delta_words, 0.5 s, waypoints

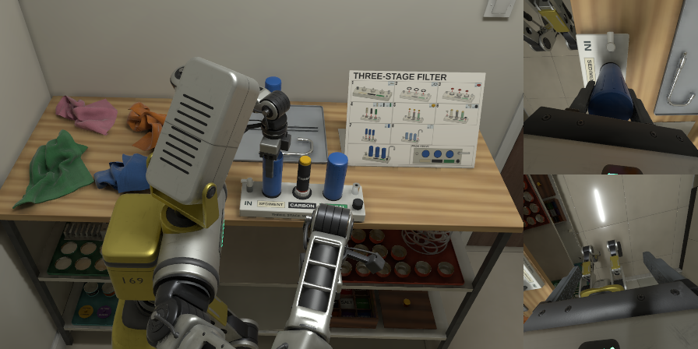R 122 825 530, 0 100 0, -1 0 -100, 110. L 43 951 1031, 0 100 0, 28 0 96, 56. Base. Camera 1938, 1 69 72, 100 -1 0

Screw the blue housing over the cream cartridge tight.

R right 0 L left 1 away 1 ccw 1 open 10 B500500500
